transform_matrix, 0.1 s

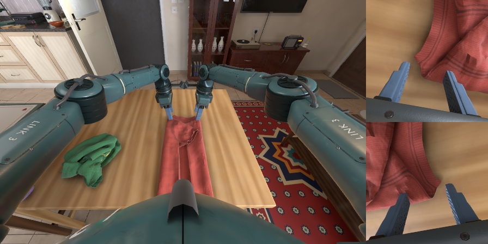R 609 -71 839, -6 15 -99, 100 1 -6, 54. L 611 61 839, -6 -14 -99, -100 0 7, 51. Base. Head 0 45. Camera 110 0 1281, 71 0 -71, 0 -100 0
right matrix: 0.002 0.998 -0.065 0.609 0.989 0.007 0.147 -0.071 0.147 -0.064 -0.987 0.839; gripper: 0.054
left matrix: 0.012 -0.998 -0.064 0.611 -0.990 -0.003 -0.144 0.061 0.143 0.065 -0.988 0.839; gripper: 0.051
base: 0.000 0.000 0.000
head: 0.000 0.787

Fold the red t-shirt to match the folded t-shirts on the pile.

right matrix: 0.003 0.998 -0.065 0.610 0.989 0.007 0.147 -0.070 0.147 -0.065 -0.987 0.831
left matrix: 0.016 -0.998 -0.064 0.611 -0.990 -0.006 -0.144 0.061 0.143 0.066 -0.987 0.830; gripper: 0.054
